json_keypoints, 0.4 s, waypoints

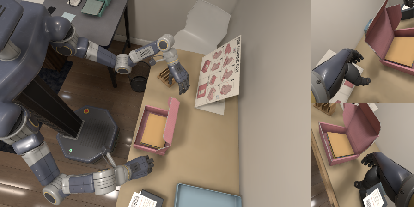R 534 -236 942, 3 3 -100, 80 60 4, 68, tips 15 5 125, 21 88 125, 4 88 126, -13 89 121, -27 88 109. L 637 177 982, 10 -10 -99, -76 64 -14, 68, tips 15 -5 124, 21 -89 126, 4 -89 126, -12 -88 121, -27 -89 109. Base. Camera 563 -302 1753, -2 42 -91, 98 19 7
{"right": {"points": [529.9, -240.3, 1061.9, 498.3, -262.7, 940.2, 568.7, -210.3, 943.9], "thumb": [14.7, 5.4, 124.6], "index": [20.7, 88.1, 125.4], "middle": [3.9, 88.4, 125.6], "ring": [-12.6, 88.7, 121.5], "little": [-26.8, 88.4, 109.0]}, "left": {"points": [625.1, 189.4, 1100.7, 603.7, 205.3, 975.7, 670.2, 148.9, 988.1], "thumb": [14.9, -5.4, 124.4], "index": [21.1, -88.5, 125.6], "middle": [4.0, -88.5, 125.6], "ring": [-12.2, -88.1, 121.5], "little": [-26.9, -89.0, 109.2]}, "base": [0.0, 0.0, 0.000]}

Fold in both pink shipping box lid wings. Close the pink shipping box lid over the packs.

{"right": {"points": [601.5, -242.6, 1101.5, 579.7, -257.7, 976.5, 651.1, -207.8, 989.0], "thumb": [14.8, 5.5, 124.6], "index": [20.6, 88.3, 125.5], "middle": [3.9, 88.2, 125.5], "ring": [-12.5, 88.9, 121.5], "little": [-26.7, 88.3, 109.0]}, "left": {"points": [641.4, 161.5, 1109.2, 622.7, 177.2, 983.7, 688.2, 120.4, 997.6], "thumb": [15.0, -5.9, 124.4], "index": [21.1, -88.1, 125.5], "middle": [4.1, -88.6, 125.1], "ring": [-12.1, -88.2, 121.5], "little": [-27.2, -90.6, 109.2]}, "base": [0.1, 0.0, 0.000]}
